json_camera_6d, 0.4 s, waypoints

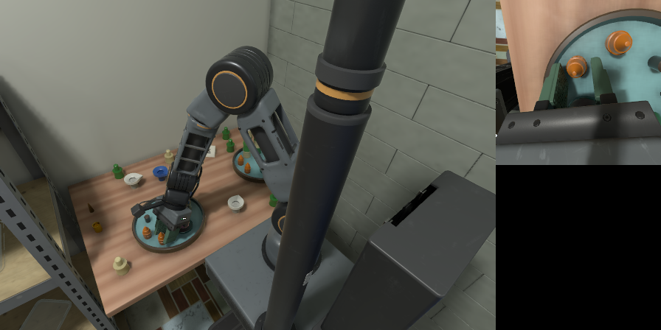R -236 197 782, -33 88 33, -74 -46 48, 33. Base. Camera 704, 4 -76 -65
{"arm": {"position": [-0.236, 0.197, 0.782], "rotation": [-0.580, 0.082, -0.811, -0.743, -0.461, 0.485], "gripper": 0.033}, "base": [0.000, 0.000, 0.000]}

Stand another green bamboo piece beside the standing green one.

{"arm": {"position": [-0.230, 0.160, 0.754], "rotation": [-0.593, 0.080, -0.801, -0.732, -0.469, 0.495], "gripper": 0.033}, "base": [0.000, 0.000, 0.000]}
